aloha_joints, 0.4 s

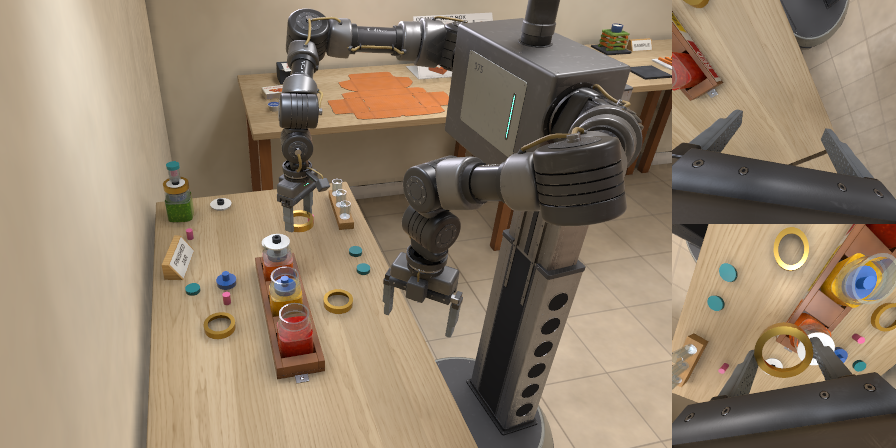R joints 97 18 -118 96 -64 4 -143, 525 -153 1036, 0 0 -100, 76 65 0, 72. L joints 112 44 -126 125 -64 1 -151, 429 310 1093, 0 0 -100, -68 73 0, 110. Torso joints 904. Base. Camera 838 982 1832, -28 -77 -57, -94 33 1
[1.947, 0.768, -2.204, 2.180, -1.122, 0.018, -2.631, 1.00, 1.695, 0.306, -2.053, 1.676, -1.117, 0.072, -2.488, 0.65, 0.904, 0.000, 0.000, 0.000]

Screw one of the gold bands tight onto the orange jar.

[1.949, 0.769, -2.204, 2.186, -1.123, 0.016, -2.626, 1.00, 1.685, 0.231, -2.054, 1.395, -1.135, 0.180, -2.504, 0.58, 0.904, 0.000, 0.000, 0.000]
